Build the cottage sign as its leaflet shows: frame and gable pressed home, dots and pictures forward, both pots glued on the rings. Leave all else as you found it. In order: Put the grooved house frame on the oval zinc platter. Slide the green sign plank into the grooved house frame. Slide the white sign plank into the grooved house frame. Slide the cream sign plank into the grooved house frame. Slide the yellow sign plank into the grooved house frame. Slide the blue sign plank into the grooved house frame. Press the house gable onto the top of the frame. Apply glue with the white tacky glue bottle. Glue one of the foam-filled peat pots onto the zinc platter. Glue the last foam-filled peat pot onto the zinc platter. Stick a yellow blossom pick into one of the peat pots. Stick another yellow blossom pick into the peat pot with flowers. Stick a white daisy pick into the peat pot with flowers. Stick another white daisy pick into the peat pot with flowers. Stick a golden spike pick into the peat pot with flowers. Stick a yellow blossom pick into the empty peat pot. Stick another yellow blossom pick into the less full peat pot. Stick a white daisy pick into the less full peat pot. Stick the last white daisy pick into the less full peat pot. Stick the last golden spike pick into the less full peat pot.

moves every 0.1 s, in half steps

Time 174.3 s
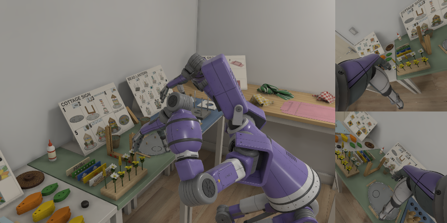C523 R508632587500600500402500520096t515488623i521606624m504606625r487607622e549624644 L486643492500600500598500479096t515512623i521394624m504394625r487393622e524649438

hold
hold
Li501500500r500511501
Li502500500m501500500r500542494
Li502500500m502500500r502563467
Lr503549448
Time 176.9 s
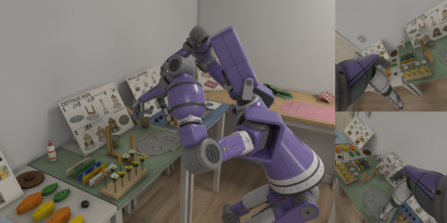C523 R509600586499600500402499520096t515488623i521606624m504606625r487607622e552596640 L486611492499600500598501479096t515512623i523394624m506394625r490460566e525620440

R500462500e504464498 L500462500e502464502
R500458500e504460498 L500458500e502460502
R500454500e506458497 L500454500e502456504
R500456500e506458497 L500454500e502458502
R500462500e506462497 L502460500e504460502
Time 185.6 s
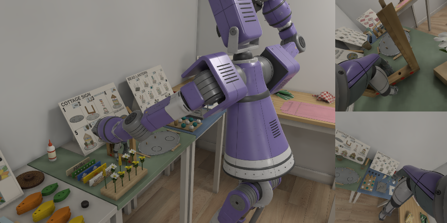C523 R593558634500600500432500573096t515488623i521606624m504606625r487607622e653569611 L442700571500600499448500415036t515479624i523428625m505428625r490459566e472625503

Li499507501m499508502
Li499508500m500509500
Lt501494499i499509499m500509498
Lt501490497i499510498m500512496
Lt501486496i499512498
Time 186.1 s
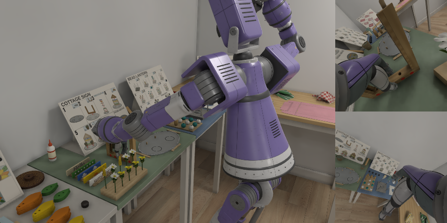C523 R593558634500600500432500573096t515488623i521606624m504606625r487607622e653569611 L442700571500600499448500415020t516472626i521437626m504437627r490459566e472625503

Lt500484495i500511497
Lt500481494
Lt500478494
Lt500473492i499510497
hold
L500496500500498500500
L500470500500488500500e486492463
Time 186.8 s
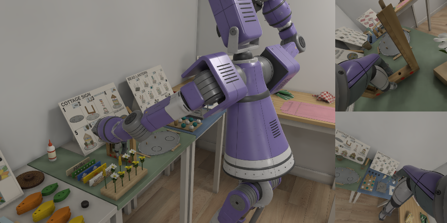C523 R592558634500600500432500573096t515488623i521606624m504606625r487607622e653569611 L442700571500600499449500414018t516470625i521436627m503436627r490459566e472625502

L500442502500476500500e477484436
L507432509500464500500
L518442522500452500500
L533456543500444500500
L546474557500442500500
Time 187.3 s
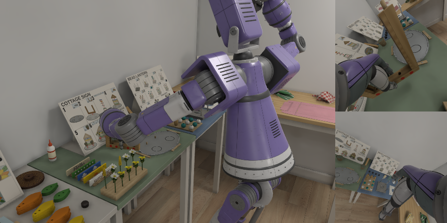C523 R592557634500600500432500573096t515488623i521606624m504606625r487607622e653569611 L446685576500600498483498401018t516469625i521436627m503436627r490459566e468622488

L555486569502442500500
L560492576502440500500
L560500578502440500500
L558506578502442500500
L560512576500440500500
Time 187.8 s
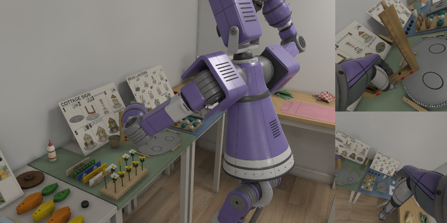C523 R592558634500600500432500573096t515488623i521606624m504606625r487607622e653569611 L461684596500600500537500407018t516469625i521436627m503436627r490459566e474629499

L560518576500438500500
L556526573500440502500
L556532571500442502500
L548532559498450502500
L539530548498458500500
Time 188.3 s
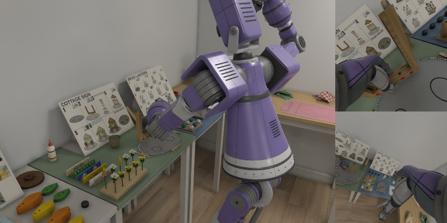C523 R593558634500600500432500573096t515488623i521606624m504606625r487607622e653569611 L476691616500600500579500439018t516469625i521436627m503436627r490459566e495635525

L523520526498476500500
L509508507500492500500
L500502498500498500500
hold
hold
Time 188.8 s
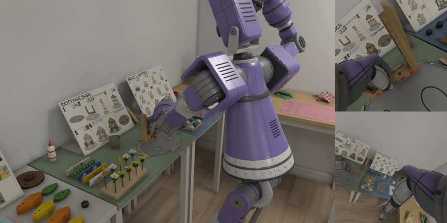C523 R592557634500600500432500573096t515488623i521606624m504606625r487607622e653569611 L479693619500600500585500448018t516469625i521436627m503436627r490459566e500634531

hold
L502502498500500502500
L504504496504498502500
L506508495504498502500
L502510498
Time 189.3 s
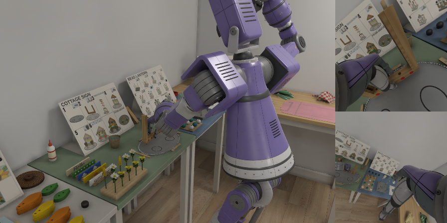C523 R592558634500600500432500573096t515488623i521606624m504606625r487607622e653569611 L480694619499600502586502449018t516469625i521436627m503436627r490459566e501636530

L502512498
L500512498
L500512500
L500512500
L500510500t497495498
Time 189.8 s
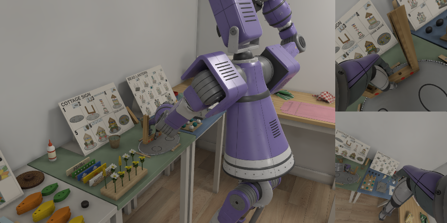C523 R593557634500600500432500573096t515488623i521606624m504606625r487607622e653569611 L480697619499600502586502449018t516469625i521436627m503436627r490459566e502636530

L500500500t497493497
Lt497489496
Lt498483494
L502498498t499477492
Lt499472491
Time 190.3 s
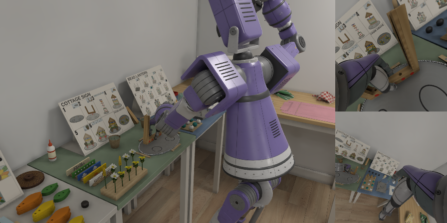C523 R592558634500600500432500573096t515488623i521606624m504606625r487607622e653569611 L480697619499600502586502449019t515471625i521437627m503438626r490459566e502636530

hold
hold
L500494498
L500486498
L500480500
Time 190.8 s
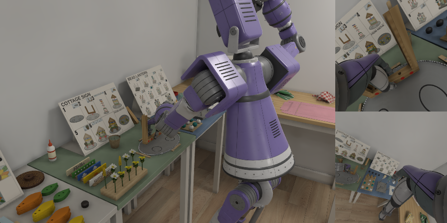C523 R592558634500600500432500573096t515488623i521606624m504606625r487607622e653569611 L480696619499600502586502449018t514469625i521435627m503436627r490459566e501636529

L500480500
L500486500
hold
hold
hold
L500500500500500498500
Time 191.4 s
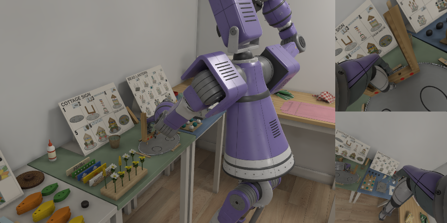C523 R592558634500600500432500573096t515488623i521606624m504606625r487607622e653569611 L480693619499600502586502449018t513469625i521435627m503435627r490459566e500636529

L500502500497500494500
L500502500497500492500
L500502500497498494500
L500502498497498494500
L500502498495500492500
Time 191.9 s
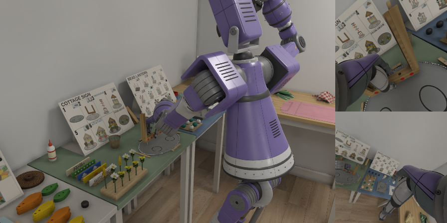C523 R592558634500600500432500573096t515488623i521606624m504606625r487607622e653569611 L480694618505600500586496450018t513468625i521435627m503435627r490459566e500635530

L500506500
L500508502
L500510500
L500510500
L500512500
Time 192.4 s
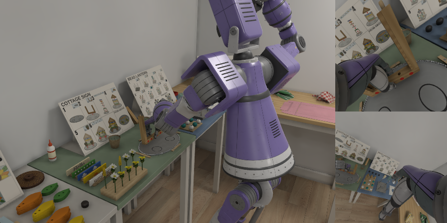C523 R593557634500600500432500573096t515488623i521606624m504606625r487607622e653569611 L480696618507600498586493450018t513468625i521435627m503435627r490459566e501635531

L500514498
L500498498t499494499
L500498498t499492499
Lt500488498
Lt502480495
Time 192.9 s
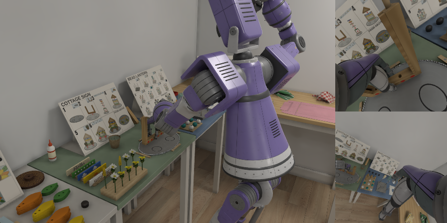C523 R592558634500600500432500573096t515488623i521606624m504606625r487607622e653569611 L480696618507600498586493450020t512474626i521440626m504439626r490459566e501635531

Lt504472492
Lt505471491
L500496500
L500492500
L500488500
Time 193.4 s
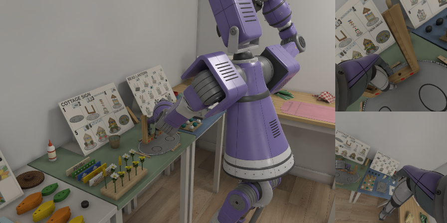C523 R592558634500600500432500573096t515488623i521606624m504606625r487607622e653569611 L480695618507600498586493449019t514470626i521436627m503436627r490459566e501635531

L500484500
L500488500
L500494500
hold
hold
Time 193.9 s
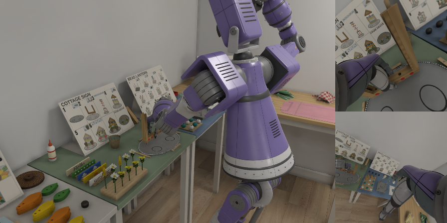C523 R592558634500600500432500573096t515488623i521606624m504606625r487607622e653569611 L480693618507600498586493450019t514470626i521436627m503436627r490459566e500635531

hold
L500502500502498502500
L500504502504498504500
L502506502505498506500
L500506500505498506500
L500510500
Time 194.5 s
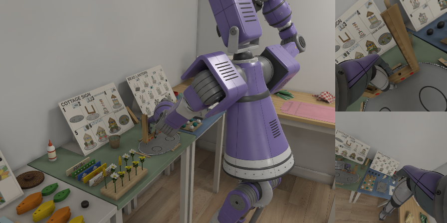C523 R592558634500600500432500573096t515488623i521606624m504606625r487607622e653569611 L480694619504600502587498451019t514470626i521436627m503436627r490459566e501636530

L500512500
L502512500502500500500
L500510500
L500510500
L500512500
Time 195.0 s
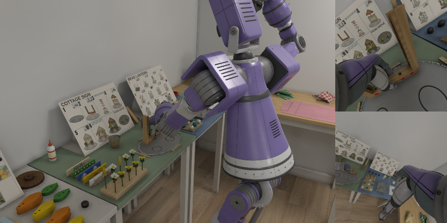C523 R592557634500600500432500573096t515488623i521606624m504606625r487607622e653569611 L480697619503600503587498451018t515469626i521436627m503436627r490459566e502636530

L500510500
L500500500t498495498
Lt499492497
L500500500t499488495
Lt500481493
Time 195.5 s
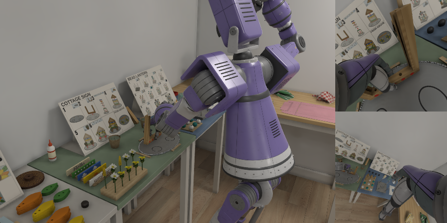C523 R592558634500600500432500573096t515488623i521606624m504606625r487607622e653569611 L480697619503600503587498451019t515472625i521438627m503439626r490459566e502636530

Lt501476491
Lt501471490
hold
L500492498
L500484498
